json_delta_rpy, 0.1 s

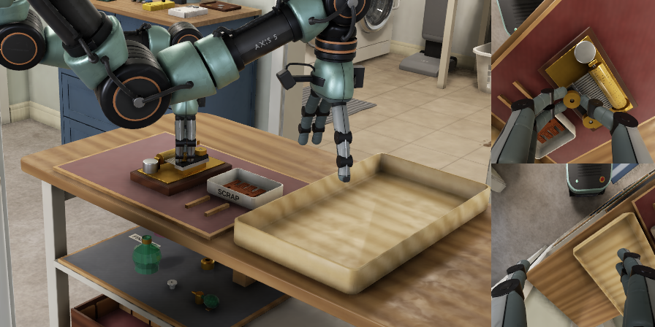R 564 -184 257, 0 1 -100, 0 100 1, 126, tips 0 -75 146, 12 74 147, -12 74 147. L 446 302 78, 0 0 -100, 13 99 0, 17, tips 0 18 145, 12 -17 146, -12 -16 146. Base. Camera 124 -1253 693, 26 89 -37, 96 -27 4

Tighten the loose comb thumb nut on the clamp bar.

{"left": {"position": {"x": 0.7, "y": -0.2, "z": 0.0}, "rotation": {"roll": 0.1, "pitch": 0.3, "yaw": -11.7}, "grip": 0.02}}
